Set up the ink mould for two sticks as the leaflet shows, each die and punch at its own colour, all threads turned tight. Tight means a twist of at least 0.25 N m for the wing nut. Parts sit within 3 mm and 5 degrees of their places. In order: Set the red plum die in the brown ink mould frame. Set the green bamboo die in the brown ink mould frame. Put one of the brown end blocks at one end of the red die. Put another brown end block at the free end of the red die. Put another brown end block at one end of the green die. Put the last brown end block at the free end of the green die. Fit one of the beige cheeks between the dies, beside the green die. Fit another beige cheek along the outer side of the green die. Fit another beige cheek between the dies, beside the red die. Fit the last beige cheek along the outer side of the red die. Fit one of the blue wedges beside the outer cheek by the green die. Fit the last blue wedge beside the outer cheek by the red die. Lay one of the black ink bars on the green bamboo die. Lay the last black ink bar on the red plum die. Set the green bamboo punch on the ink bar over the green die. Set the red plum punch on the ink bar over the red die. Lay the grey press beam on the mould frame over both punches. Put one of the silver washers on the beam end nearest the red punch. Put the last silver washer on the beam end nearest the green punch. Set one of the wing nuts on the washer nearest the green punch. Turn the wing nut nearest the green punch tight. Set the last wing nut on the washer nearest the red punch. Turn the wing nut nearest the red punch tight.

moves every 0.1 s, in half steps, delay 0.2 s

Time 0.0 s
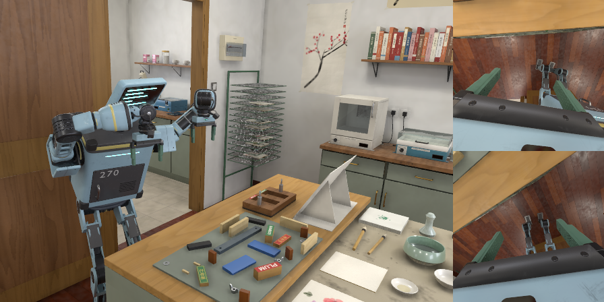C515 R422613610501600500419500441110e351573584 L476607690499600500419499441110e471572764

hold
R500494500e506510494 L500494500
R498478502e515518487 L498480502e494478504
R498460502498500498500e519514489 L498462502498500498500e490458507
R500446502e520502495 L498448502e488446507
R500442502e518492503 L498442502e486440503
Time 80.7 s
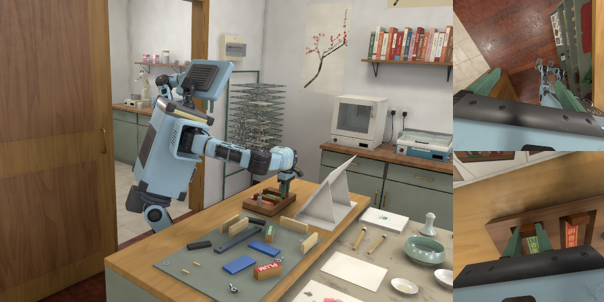C515 R586673678501600500441501419029e542610616 L478588821500600499532499405110e403548834

hold
hold
R500500500500500500510
R500500500500500500507
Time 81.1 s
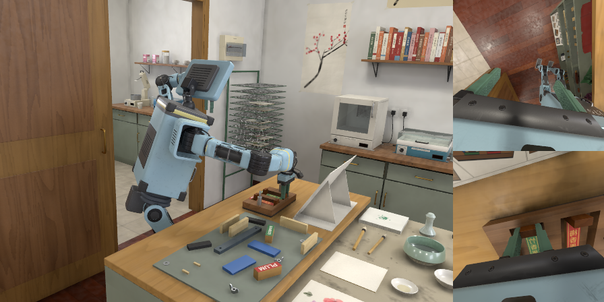C515 R586674678501600500441501419029e542610616 L478588821500600499532499405110e403548834

hold
hold
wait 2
R500494500
R500478500
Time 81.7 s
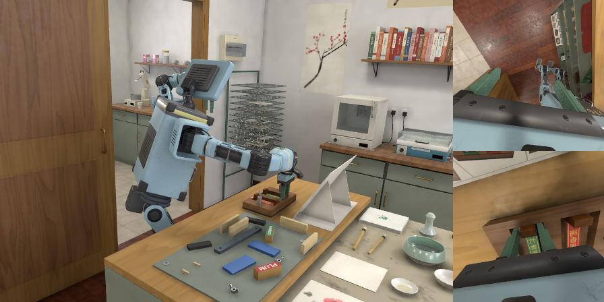C515 R586674678501600500441501419036e542610616 L478588821500600499532499405110e403548834

R500460500
R498436496
R493420490500500502497
R478426471e486464469
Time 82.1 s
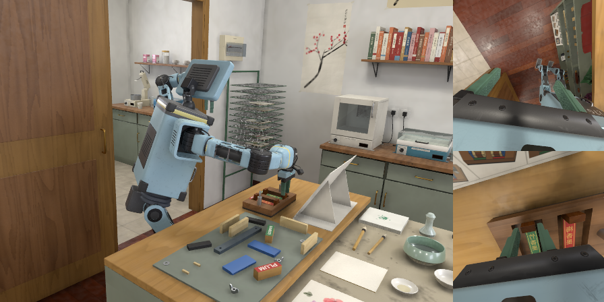C515 R586665678501600500441501419036e542607615 L478588821500600499532499405110e403548834

R463446448498500500497
R450470423498502500500
R443490403
R450496391
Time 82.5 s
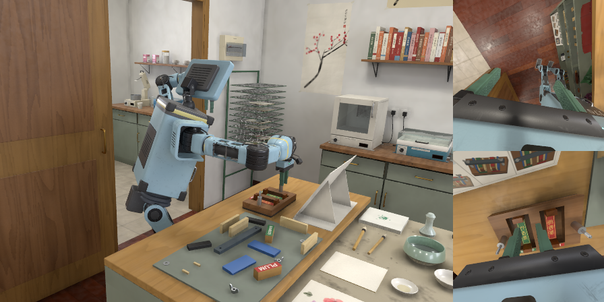C515 R579653668500600500441500419030e536601604 L478588821500600499532499405110e403548835

R462498386
R482498383500502502500
R502498384
R524500385
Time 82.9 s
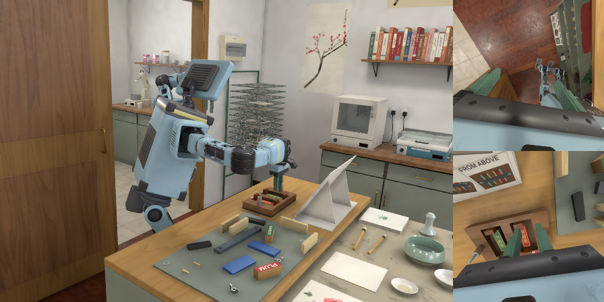C515 R570652643500600500440500420030e518600586 L478588821500600499532499405110e403548835

R540502388
R546514397
R547530409
R540552432
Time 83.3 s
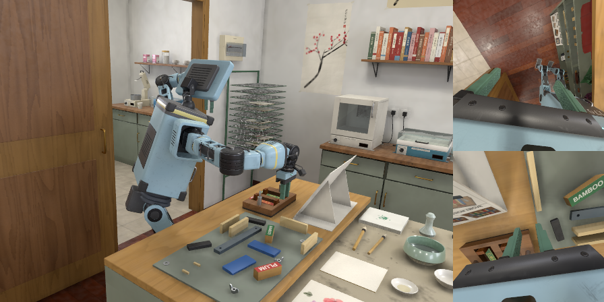C515 R577653618499600500440500420030e511599581 L478588821500600499532499405110e403548835

R529568452
R519562473
R509542485500502498500
R504520494
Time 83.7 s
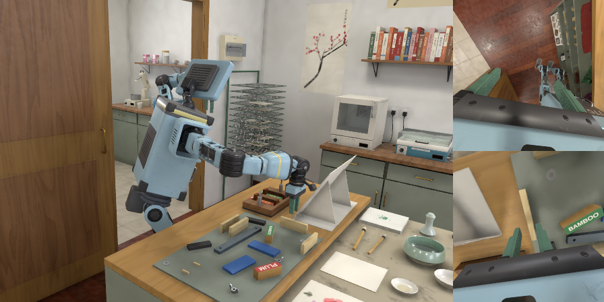C515 R584666607499600500440500420030e512602582 L478588821500600499532499405110e403548835

hold
hold
hold
hold
R500504500
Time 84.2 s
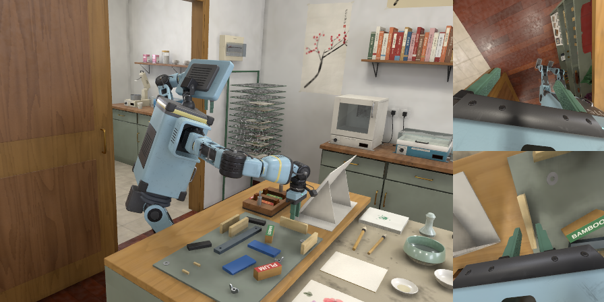C515 R584668606500600500439500421030e512602582 L478588821500600499532499405110e403548834

R498510500
R498524500e504498502
R500534500
R502530502
R500522500
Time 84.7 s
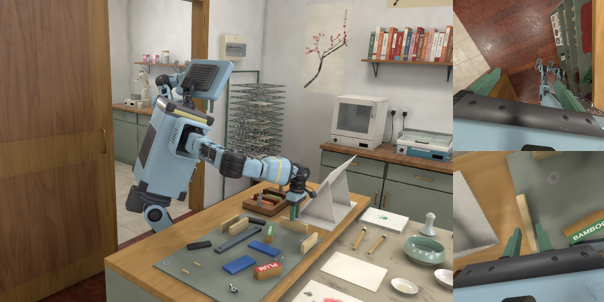C515 R584672606500600500439500421030e513602582 L478588821500600499532499405110e403548834

R500512500
hold
hold
R500500500500500500479
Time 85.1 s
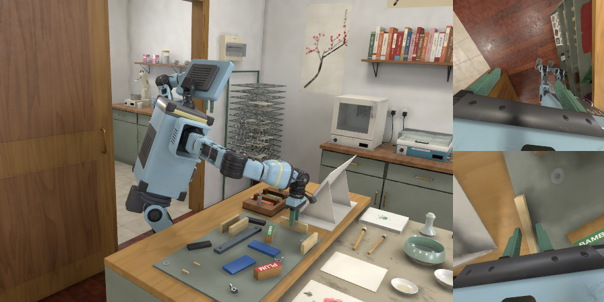C515 R584676606500600500439500421030e513603583 L478588821500600499532499405110e403548834

hold
hold
hold
hold
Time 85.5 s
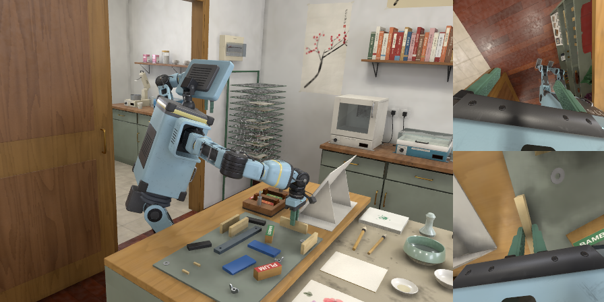C515 R584676606500600500439500421013e513603583 L478588821500600499532499405110e403548834

R500498500500500500495
hold
R500488500
R500474500
R500456500
R500444500
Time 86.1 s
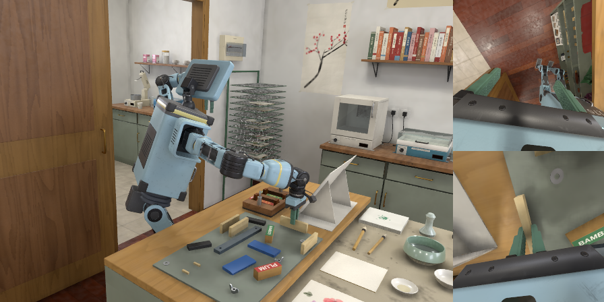C515 R584673606500600500439500421013e513602582 L478588821500600499532499405110e403548834

R500452500
R500468500
R500484500
hold
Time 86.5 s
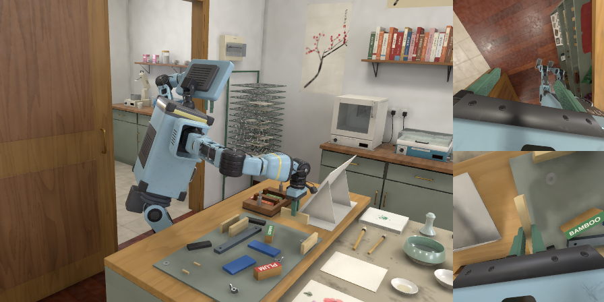C515 R584664606500600500439500421013e512601582 L478588821500600499532499405110e403548834

hold
R498482504
R493462512
R484442531
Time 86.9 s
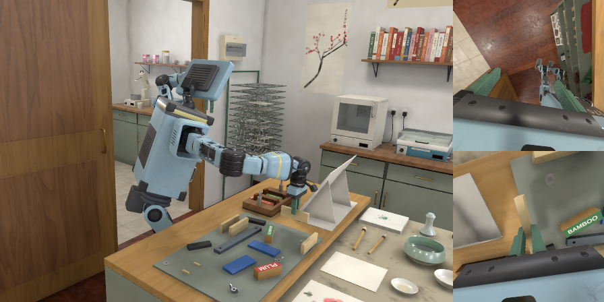C515 R584662606500600500439500421013e512600581 L478588821500600499532499405110e403548834

R475434551
R466444576498498500500
R459460596
R460478610
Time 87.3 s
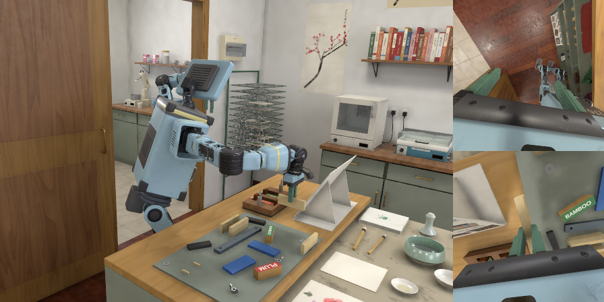C515 R579649617501600500440500420013e511598581 L478588821500600499532499405110e403548834

R466490618500500498500e537496526
R475498622e552496539
R483498623500498498500e563500551
R489502625e570506562
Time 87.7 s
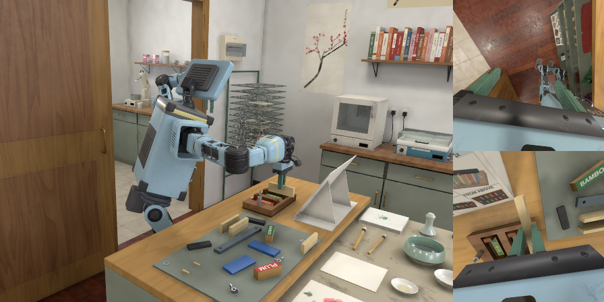C515 R572646642502600499440500420013e519598587 L478588821500600499532499405110e403547834

R497500624500498498500e570504572
R501502620e567504580
R502510608e559506581
R504522578500500498500
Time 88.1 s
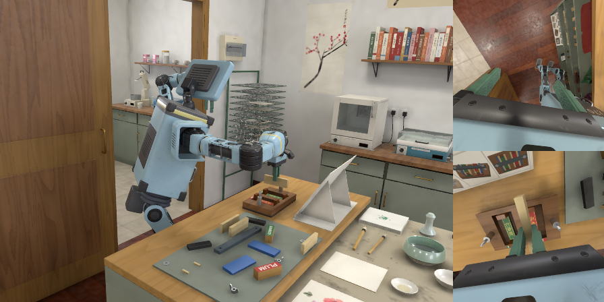C515 R570646673503600498441500419013e535599603 L478588821500600499532499405110e403548834

R503536548
R501546522
R498554504
R500556498
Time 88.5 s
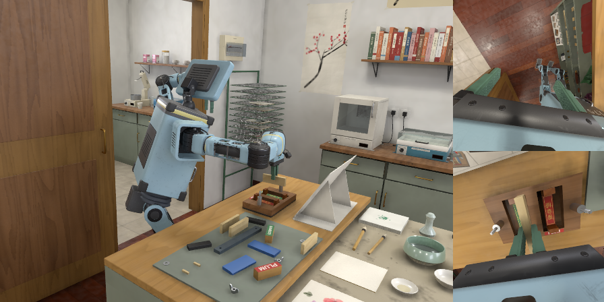C515 R571653682503600497441500419013e541602612 L478588821500600499532499405110e403548834

R500552498
R500538500
R500522500
R500510500
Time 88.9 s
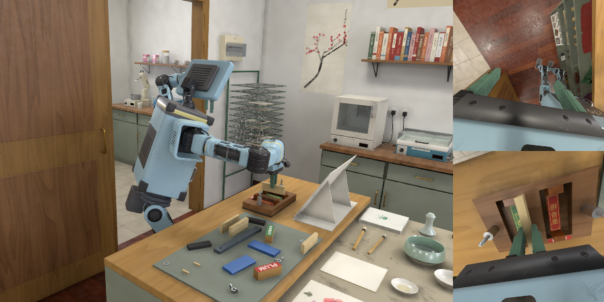C515 R571664682504600497441500419013e540607612 L478588821500600499532499405110e403548834

hold
R500500500
hold
R500500500
R500504502
R502506502
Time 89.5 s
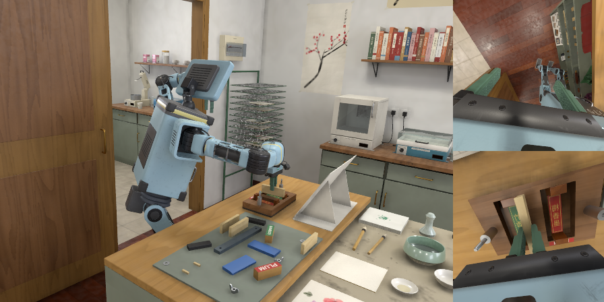C515 R571666682504600497441500419013e540607612 L478588821500600499532499405110e403548834

R502508502
R500508502
R500506500
R500504500
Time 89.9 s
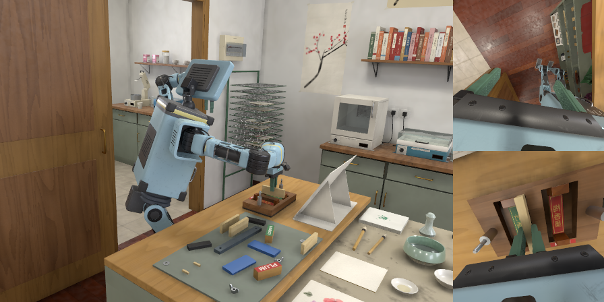C515 R571667682504600497441500419013e540608613 L478588821500600499532499405110e403548834

R498504502
R496502502
hold
R498502500
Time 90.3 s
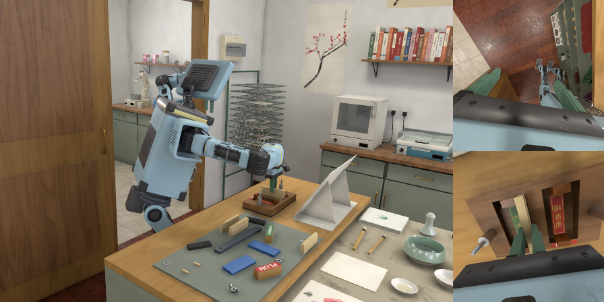C515 R571668682504600497441500419013e540609613 L478588821500600499532499405110e403548834

R498504500500498502500
R498508498502498504500
R500508498502500504500
R500508500502500504500
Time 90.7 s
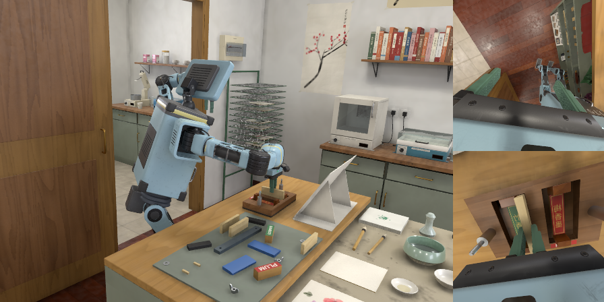C515 R571669682503600498442500419013e540609612 L478588821500600499532499405110e403548834

R500510500502500504500e500496500
R500510500
R500510500
R500512500
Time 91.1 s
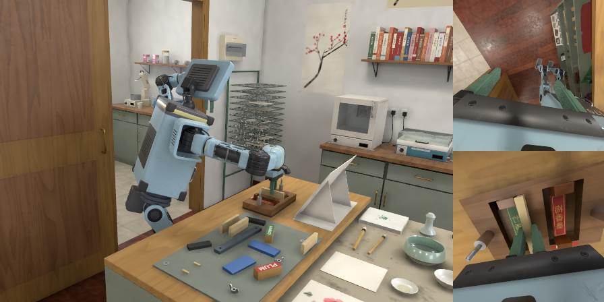C515 R571671682500600500441500419013e540609612 L478588821500600499532499405110e403548834

R500510500
R500508500
R500506500
R500504500
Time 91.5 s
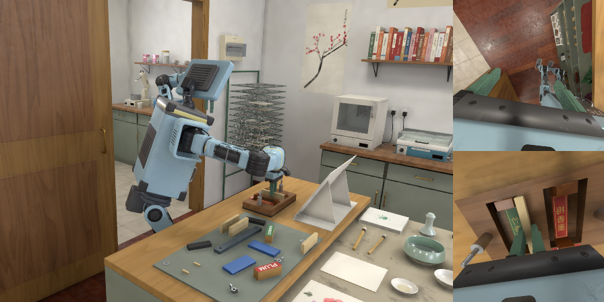C515 R571673682500600500441500419013e540610613 L478588821500600499532499405110e403548835

R500502500
hold
hold
R500500500500500500510
R500500500500500500507
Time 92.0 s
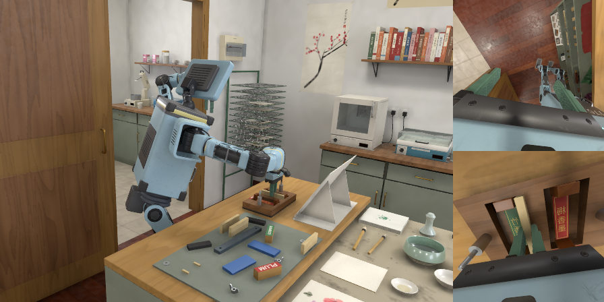C515 R571674682500600500441500419013e540610613 L478588821500600499532499405110e403548834

hold
hold
hold
R500498500
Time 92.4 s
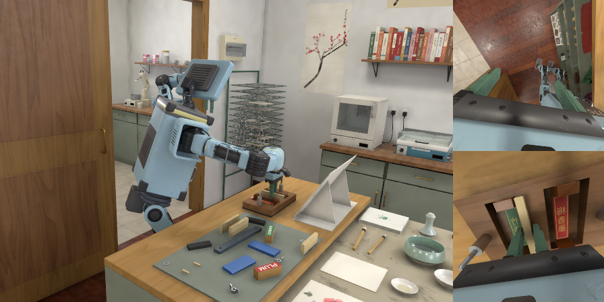C515 R571674682500600500441500419020e540610613 L478588821500600499532499405110e403548835

R500486500
R500470500
R502448498
R502424494500498500500
R505420476500490500503
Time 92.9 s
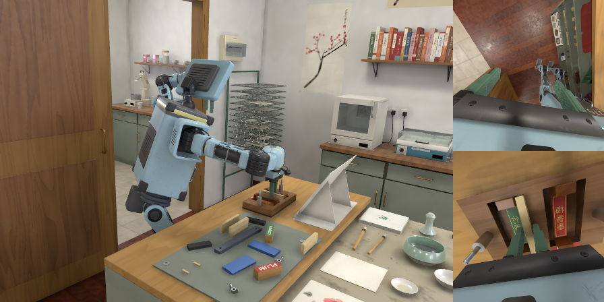C515 R571669682500600500441500419020e540608612 L478588821500600499532499405110e403548835

R509436449500480500500
R516460421500470500504
R522484395500460500500
R523496381500456502503e446486431
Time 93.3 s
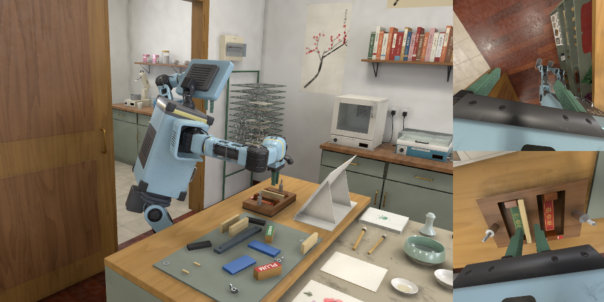C515 R572654674501600500451500413026e536602604 L478588821500600499532499405110e403548835

R523500379500454502500e447486439
R523500381500452500500
R523504379498452500500
R523512381498454500500
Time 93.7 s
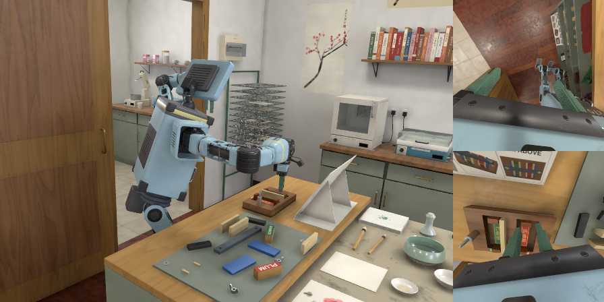C515 R577653648500600501482501402029e524600591 L478588821500600499532499405110e403548834

R524516383500452500500
R524520383500452500500
R523524381500454500500
R524526383500454500500
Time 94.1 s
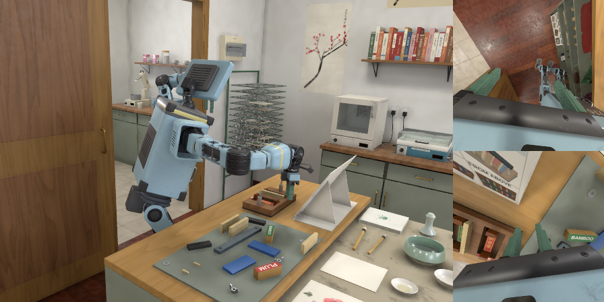C515 R582656622500600501517501402029e515600584 L478588821500600499532499405110e403548835

R524524383498452498500
R524524383498452498500
R523524381500454500500
R522526387500456500500e517502511
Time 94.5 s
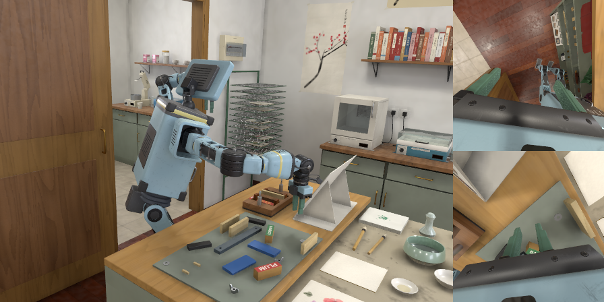C515 R587661596500600500550500413029e512601582 L478588821500600499532499405110e403548835

R522526399498458498500
R518522421498466498500
R511518451498478500500
R507512476498490500500
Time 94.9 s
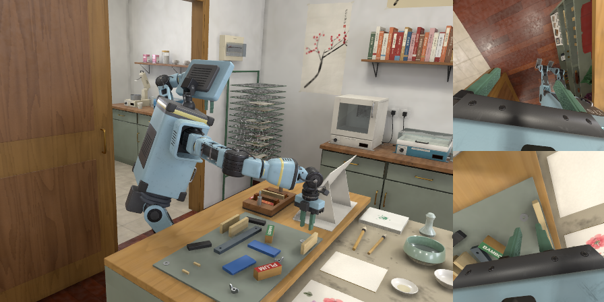C515 R591667572500600500574500433029e517602585 L478588821500600499532499405110e403548834

hold
hold
hold
hold
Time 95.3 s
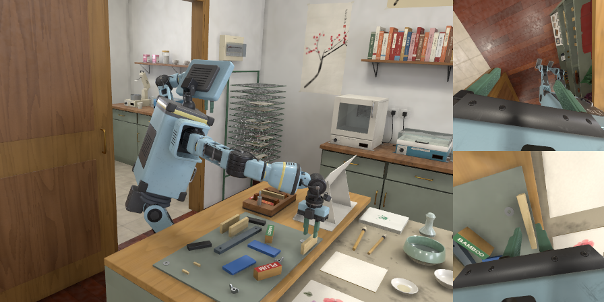C515 R593669567500600500579500439029e519603587 L478588821500600499532499405110e403548834

R502504500
R502508500
R500522500
R500532500
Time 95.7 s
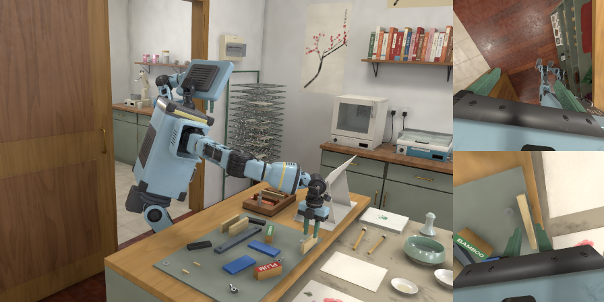C515 R593669567500600500579500439029e519604587 L478588821500600499532499405110e403548834

R500530500
R500522500
R498512500
hold
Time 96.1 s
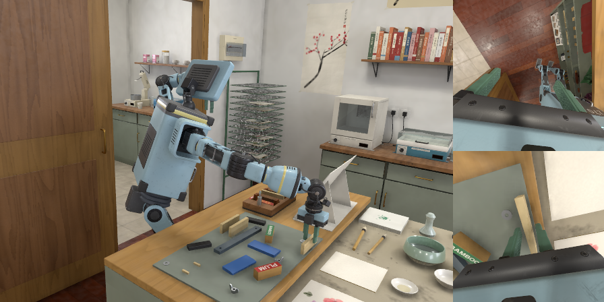C515 R593675567500600500579500439029e520606588 L478588821500600499532499405110e403548834

hold
R500500500500500500480
hold
hold
hold
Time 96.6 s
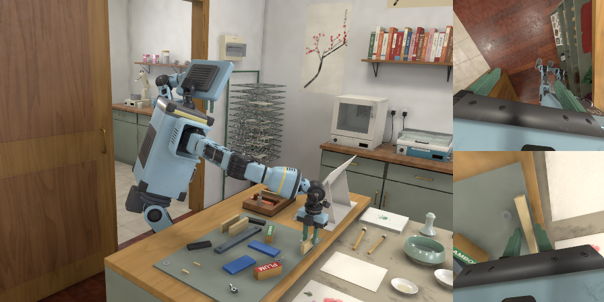C515 R593676567500600500579500439018e520606588 L478588821500600499532499405110e403548834

hold
R500500500500500500495
R500498500
R500488500
R500474500
R500456500
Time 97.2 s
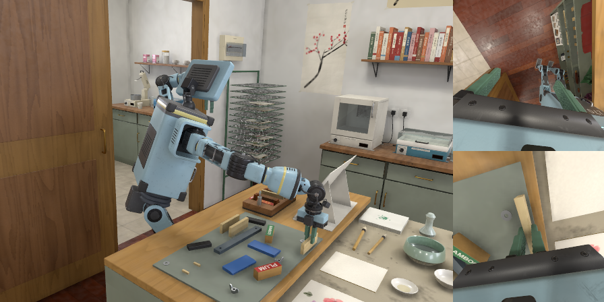C515 R593675567500600500579500439013e520605588 L478588821500600499532499405110e403548834

R502444500
R502452500
R500468500
R500484500
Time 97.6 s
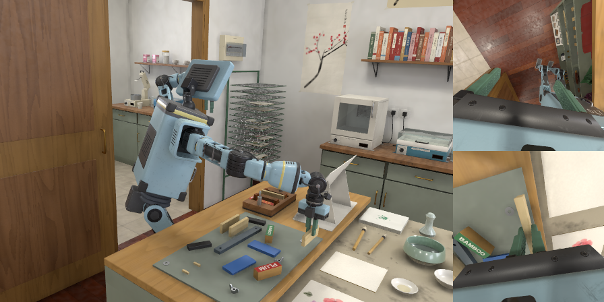C515 R593665567500600500579500439013e519602586 L478588821500600499532499405110e403548834

hold
hold
R491494515500502500500
R482488533500508500500
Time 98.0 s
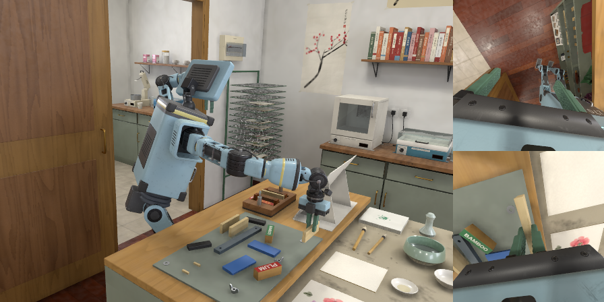C515 R593663567500600500579500439013e519602586 L478588821500600499532499405110e403548834

R469480560502514500500
R457476585502520500500
R449474599502524500500
R448472609502528500500
